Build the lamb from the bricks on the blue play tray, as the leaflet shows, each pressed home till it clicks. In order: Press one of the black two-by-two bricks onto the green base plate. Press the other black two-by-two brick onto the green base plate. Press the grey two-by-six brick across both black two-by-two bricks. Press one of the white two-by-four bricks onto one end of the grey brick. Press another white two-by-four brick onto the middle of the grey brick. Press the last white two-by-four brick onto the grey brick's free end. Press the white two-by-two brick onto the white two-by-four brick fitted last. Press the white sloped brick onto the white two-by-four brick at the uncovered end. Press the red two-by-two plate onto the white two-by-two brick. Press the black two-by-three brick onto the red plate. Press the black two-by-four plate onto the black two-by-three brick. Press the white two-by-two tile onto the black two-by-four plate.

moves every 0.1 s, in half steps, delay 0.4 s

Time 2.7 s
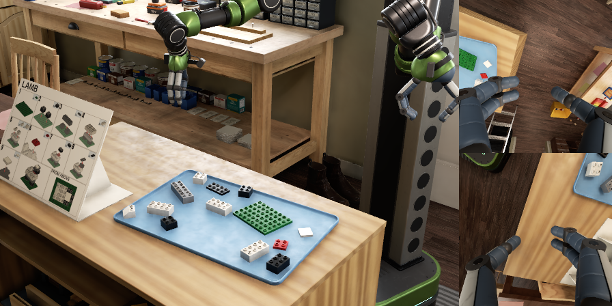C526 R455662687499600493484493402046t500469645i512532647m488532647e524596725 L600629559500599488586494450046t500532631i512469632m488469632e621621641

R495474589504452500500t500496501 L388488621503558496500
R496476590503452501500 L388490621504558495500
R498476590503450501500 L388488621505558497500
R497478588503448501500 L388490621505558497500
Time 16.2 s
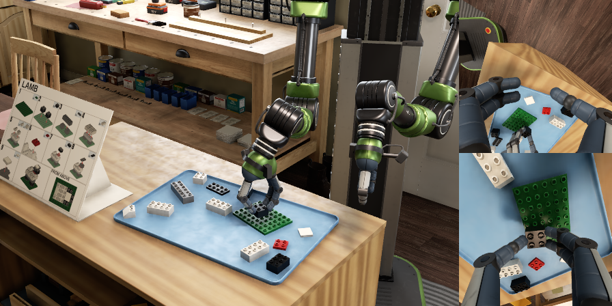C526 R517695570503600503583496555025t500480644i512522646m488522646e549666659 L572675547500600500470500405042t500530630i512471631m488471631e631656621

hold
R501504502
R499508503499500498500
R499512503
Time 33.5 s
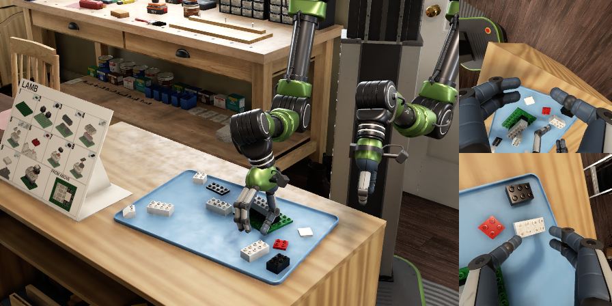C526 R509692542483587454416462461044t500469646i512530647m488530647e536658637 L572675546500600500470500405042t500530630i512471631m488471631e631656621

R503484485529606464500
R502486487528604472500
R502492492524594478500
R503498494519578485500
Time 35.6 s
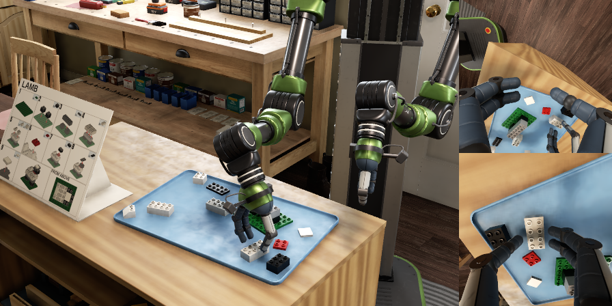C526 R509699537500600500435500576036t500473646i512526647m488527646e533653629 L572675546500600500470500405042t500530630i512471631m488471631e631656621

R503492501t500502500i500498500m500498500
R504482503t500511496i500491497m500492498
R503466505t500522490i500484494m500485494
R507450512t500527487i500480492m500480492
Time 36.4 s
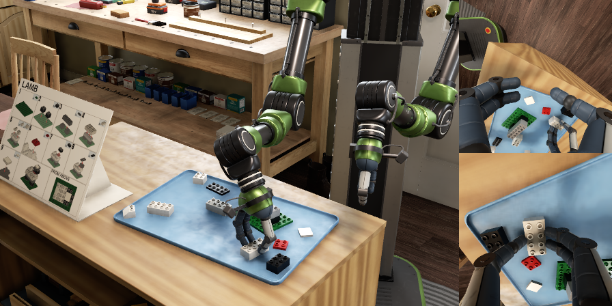C526 R509697538500600500435500576025t500480644i512522646m488523646e533653630 L572675546500600500470500405042t500530630i512471631m488471631e631656621

R548470624506504503500
R547484622506504503500
R538498600
R527506572
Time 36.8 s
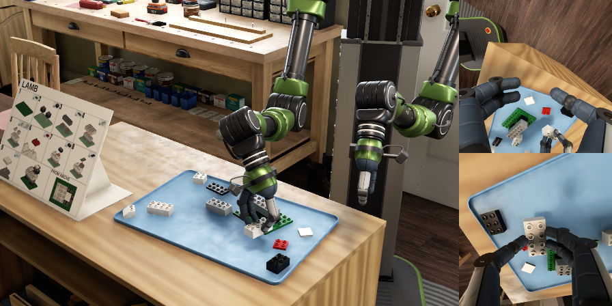C526 R513689549499600501436499577025t500480644i512522646m488522646e537659640 L572675546500600500470500405042t500530630i512471631m488471631e631656621

R516508539503502501500
hold
hold
hold
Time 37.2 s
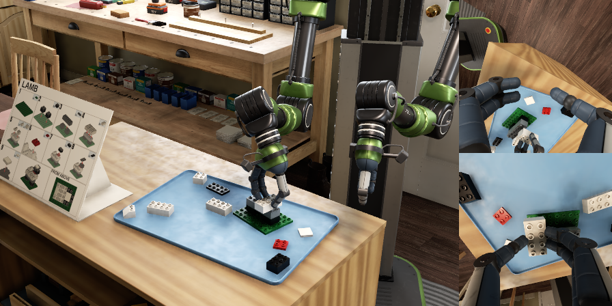C526 R520686568497600503438496578025t500480644i512522646m488522646e543665654 L572675547500600500470500405042t500530630i512471631m488471631e631656621

hold
hold
R501504502
R501510502
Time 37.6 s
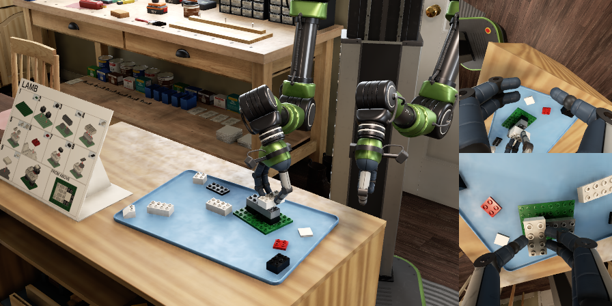C526 R521687571497600504438495579025t500480644i512522646m488522646e544665655 L572675546500600500470500405042t500530630i512471631m488471631e631656621

R503512501
R503510501
R503508501
R502508504
R502512504
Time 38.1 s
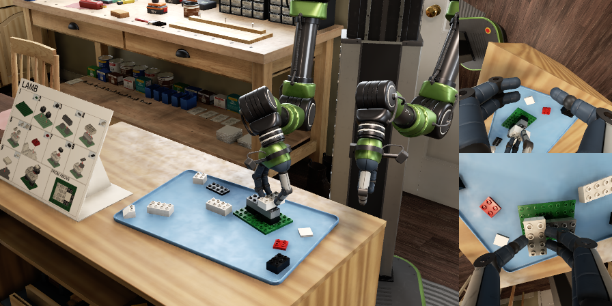C526 R521689571497600504438495579025t500480644i512522646m488522646e544665656 L572675546500600500470500405042t500530630i512471631m488471631e631656621

R503516505
R504522507
R505528509t500523490i500478491m500478492
hold
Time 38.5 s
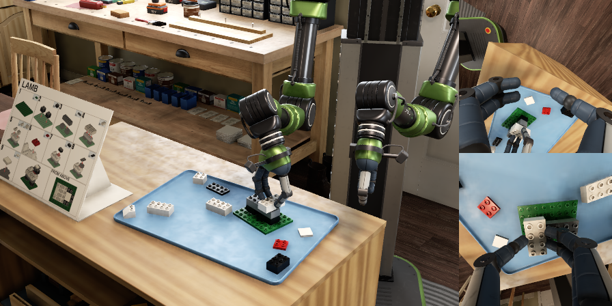C526 R521690571497600504438495579025t500480644i512522646m488522646e545665656 L572675547500600500470500405042t500530630i512471631m488471631e631656621

Rt500525489i500479493m500480493
R504522507
hold
hold
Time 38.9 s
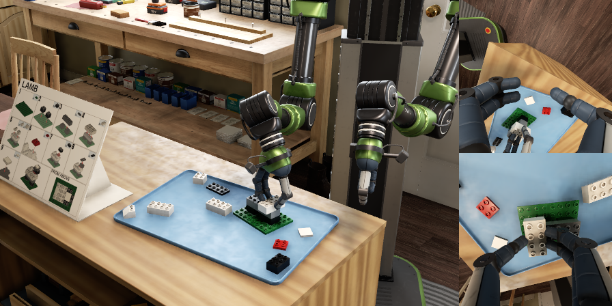C526 R521691571496600503438495579025t500480644i512522646m488522646e545665657 L572675547500600500470500405042t500530630i512471631m488471631e631656621

R503510505t500513496i500489497m500489497
R502502504500500500500t500499500i500499500m500499500
R502500504t500498500i500501500m500501500
R502498504t500497500i500502500m500502500
R502484504t500497500i500503500m500503500
R499466503i500503500m500503500
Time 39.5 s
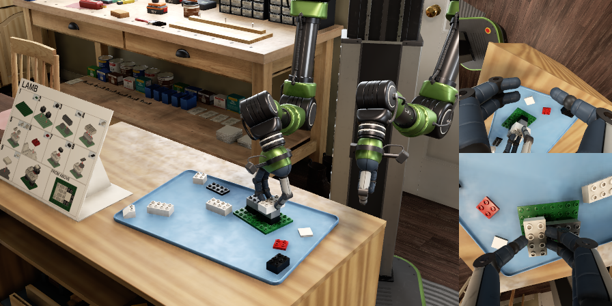C526 R521691571496600503438495579027t500479644i512523646m488523646e545666657 L572676546500600500470500405042t500530630i512471631m488471631e631656621

R484450508500496500500
R465444519499494498500t500495501i500504500m500504500
R442458531499490498500t500486501i500512500m500512500
R423476539499486498500t500482502i500516501m500516501
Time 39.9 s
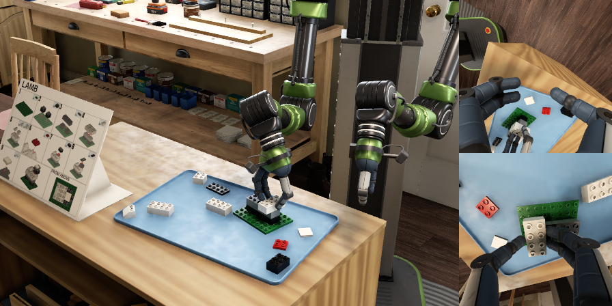C526 R521688572496600503438495579034t500475644i512526646m488526646e545666657 L572675546500600500470500405042t500530630i512471631m488471631e631656621

R414498543499484498500t500485501
R411510545499482498500i500508500
R413520544499482498500
R414528543499482498500
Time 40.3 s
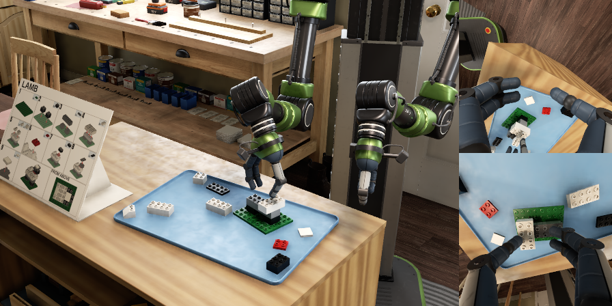C526 R513682575497600502434496575054t500464645i512535646m488536646e541665655 L572675546500600500470500405042t500530630i512471631m488471631e631656621

R420540541499482498500
R427548537498484496500
R447546528499486498500
R466538518499488498500
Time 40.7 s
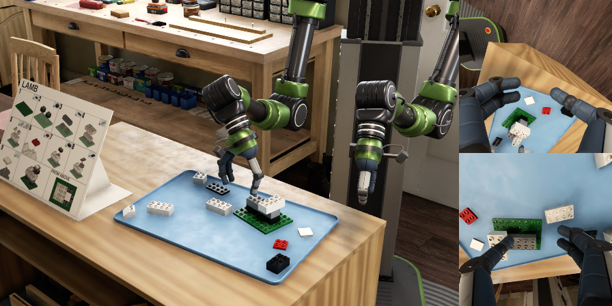C526 R496686583498600501426498567070t500456646i512543647m488543647e536664655 L572675546500600500470500405042t500530630i512471631m488471631e631656621

R485522510
R496510505
hold
hold
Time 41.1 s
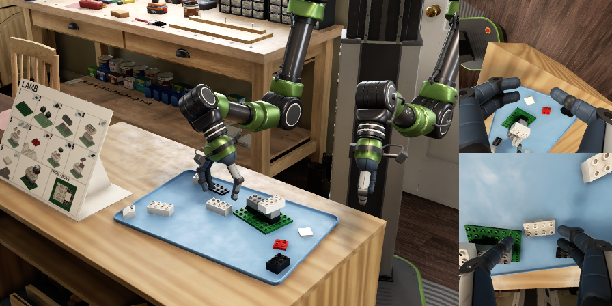C526 R487693587500600500421500561070t500456646i512543647m488543647e533663656 L572675546500600500470500405042t500530630i512471631m488471631e631656621

hold
R503514501
R503532501
R503540501
R503536501t500504500i500496500m500496500
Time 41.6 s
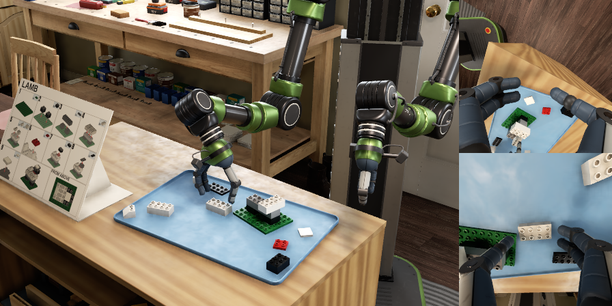C526 R487694587500600500420500560070t500456646i512543647m488543647e532663656 L572675546500600500470500405042t500530630i512471631m488471631e631656621

R503524501t500505500i500495500m500495500
Rt500501500i500499500m500499500
Rt500508499i500494499m500494499
Rt500502500i500498500m500498500
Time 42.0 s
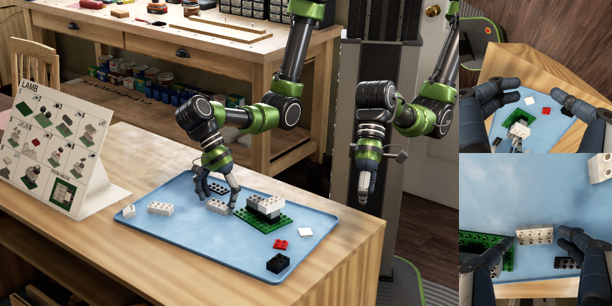C526 R487701587500600500420500560067t500457646i512542647m488542647e533664656 L572675546500600500470500405042t500530630i512471631m488471631e631656621

Rt500505500i500496500m500496500
Rt500511498i500492499m500491499
R501490502t500521496i500484498m500484498
R501482502499498503500t500528492i500478496m500478495
R504468503492494506500m500477495
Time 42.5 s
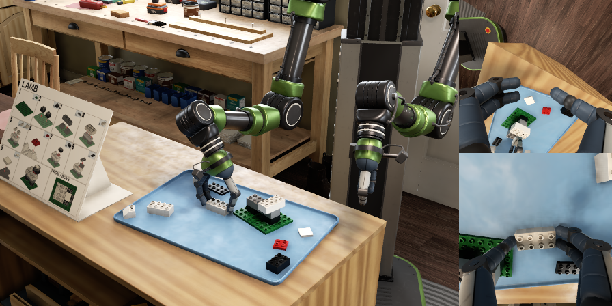C526 R487702587500600500420500560061t500461645i512539646m488539647e534664657 L572675546500600500470500405042t500530630i512471631m488471631e631656621

R506460503485484515500t500528492i500475495m500475495
R513462507472460528500
R518470508465434544500
R523482508462416557500
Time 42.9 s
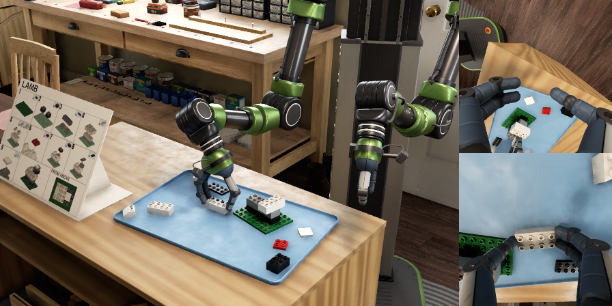C526 R487699587498600498419500559057t500464645i512538646m488538647e534664657 L572675546500600500470500405042t500530630i512471631m488471631e631656621

R523490506469408564500
R526496502479404568500
R527498499489402569500
R528498497500402568500
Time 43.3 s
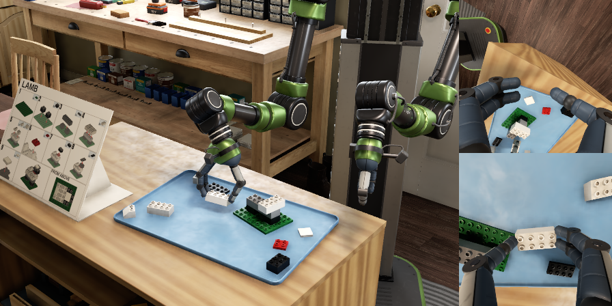C526 R489694588479594474405486528057t500464645i512538646m488538647e541666663 L572675547500600500470500405042t500530630i512471631m488471631e631656621

R528498497509402568500
R527494495517402566500
R528492494525402564500
R528488492531402563500
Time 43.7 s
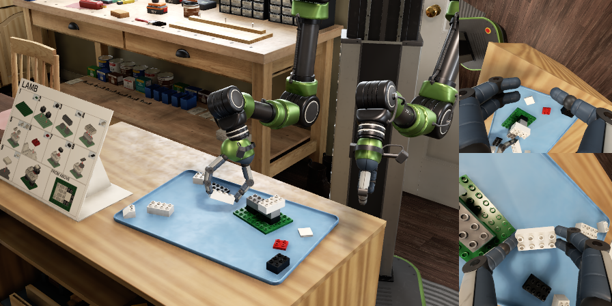C526 R492694587465582454413454484057t500464645i512538646m488538647e550668672 L572675546500600500470500405042t500530630i512471631m488471631e631656621

R528488492537402562500
R528484492542402557500
R528480492549402553500
R528476489552402547500
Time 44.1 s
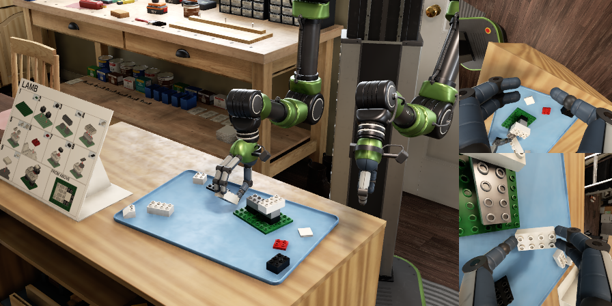C526 R496693586466574443465433434057t500464645i512538646m488538647e553668675 L572675546500600500470500405042t500530630i512471631m488471631e631656621

R528474489555402543500
R530472488557402538500
R531472490558400532500
R531472490560398527500
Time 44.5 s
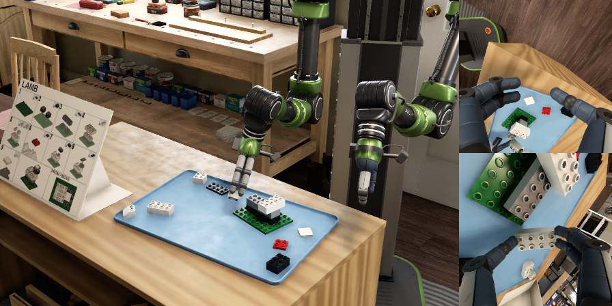C526 R500690584473579445520449416057t500464645i512538646m488538647e552668674 L572675546500600500470500405042t500530630i512471631m488471631e631656621

R531474490559396521500
R530478488554394516500
R530482488551392511500
R528488489545390508500
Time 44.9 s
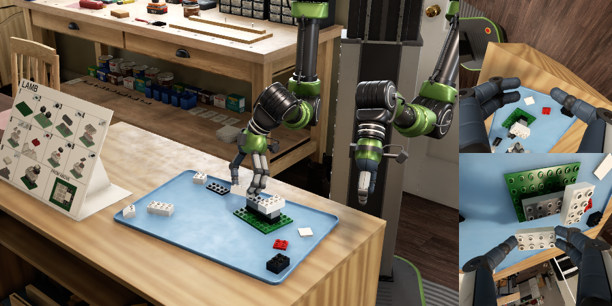C526 R506686582485592464577488438057t500464645i512538646m488538647e551667668 L572675546500600500470500405042t500530630i512471631m488471631e631656621

R527494490540388503500
R521506493532384501500
R518516495526386498500
R512522498517406498500
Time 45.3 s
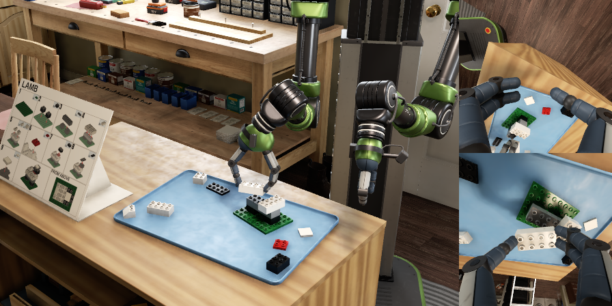C526 R511683580494598483599504486057t500464645i512538646m488538647e550667663 L572675546500600500470500405042t500530630i512471631m488471631e631656621

R509520500511432499500
R504514500504462500500
R503506501
hold
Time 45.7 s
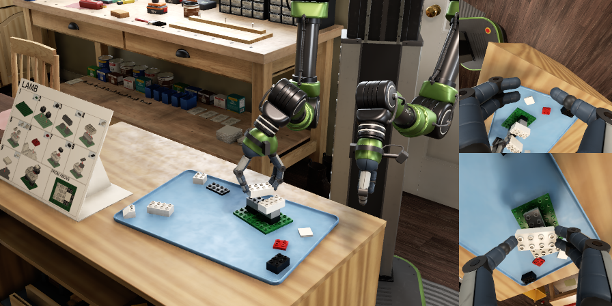C526 R514685579500600499588500548057t500464645i512538646m488538647e550667664 L572675546500600500470500405042t500530630i512471631m488471631e631656621

hold
hold
R506500499499500498500
R509504495
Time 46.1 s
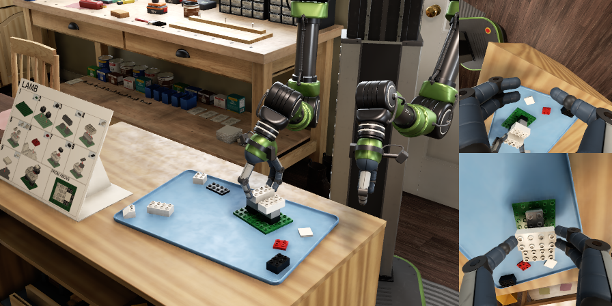C526 R514687579500600501578499562057t500464645i512538646m488538647e550667665 L572675546500600500470500405042t500530630i512471631m488471631e631656621

R509506495499498498500
R507506496
R504504500
R503506501
R503506501
R503510501
